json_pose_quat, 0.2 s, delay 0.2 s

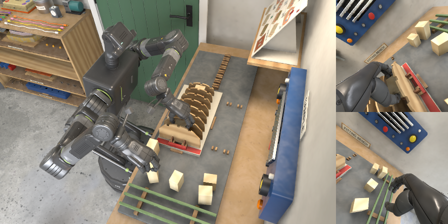R 453 -438 236, 3 0 -100, 100 -5 3, 32, tips 15 24 124, 24 71 125, 7 71 125, -10 40 66, -21 39 60. L 476 -163 141, -2 4 -100, -100 0 2, 49, tips 15 -13 124, 24 -78 126, 7 -78 126, -10 -43 56, -22 -42 51. Base. Camera 755 -819 1071, -30 58 -76, 92 37 -8
{"right": {"position": [0.453, -0.438, 0.236], "rotation": [0.010, 0.725, 0.689, 0.013], "gripper": 0.032, "thumb": [0.015, 0.024, 0.124], "index": [0.024, 0.071, 0.125], "middle": [0.007, 0.071, 0.125], "ring": [-0.010, 0.040, 0.066], "little": [-0.021, 0.039, 0.060]}, "left": {"position": [0.476, -0.163, 0.141], "rotation": [0.007, -0.707, 0.707, 0.018], "gripper": 0.049, "thumb": [0.015, -0.013, 0.124], "index": [0.024, -0.078, 0.126], "middle": [0.007, -0.078, 0.126], "ring": [-0.010, -0.043, 0.056], "little": [-0.022, -0.042, 0.051]}, "base": [0.000, 0.000, 0.000]}

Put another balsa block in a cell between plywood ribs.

{"right": {"position": [0.446, -0.423, 0.213], "rotation": [0.005, 0.819, 0.573, 0.024], "gripper": 0.067, "thumb": [0.015, 0.006, 0.124], "index": [0.024, 0.088, 0.125], "middle": [0.007, 0.089, 0.125], "ring": [-0.010, 0.041, 0.065], "little": [-0.021, 0.039, 0.059]}, "left": {"position": [0.476, -0.163, 0.146], "gripper": 0.060, "thumb": [0.014, -0.008, 0.124], "index": [0.024, -0.085, 0.126], "middle": [0.007, -0.085, 0.126], "ring": [-0.010, -0.042, 0.057], "little": [-0.022, -0.041, 0.052]}}
